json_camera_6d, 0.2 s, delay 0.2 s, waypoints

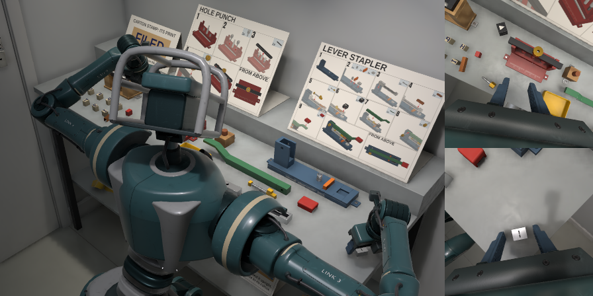R 363 259 1272, -9 52 85, 97 -14 19, 57. L -238 -188 1624, 18 53 83, 89 27 -37, 40. Base. Camera 966, 1 -82 -58
{"right": {"position": [0.363, 0.259, 1.272], "rotation": [-0.220, -0.840, 0.495, 0.971, -0.141, 0.192], "gripper": 0.057}, "left": {"position": [-0.238, -0.188, 1.624], "rotation": [0.425, -0.800, 0.423, 0.887, 0.273, -0.374], "gripper": 0.040}, "base": [0.000, 0.000, 0.000]}

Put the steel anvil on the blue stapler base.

{"right": {"position": [0.363, 0.261, 1.273], "rotation": [-0.219, -0.840, 0.496, 0.971, -0.141, 0.191], "gripper": 0.017}, "left": {"position": [-0.238, -0.188, 1.624], "rotation": [0.425, -0.800, 0.423, 0.887, 0.273, -0.373], "gripper": 0.039}, "base": [0.000, 0.000, 0.000]}
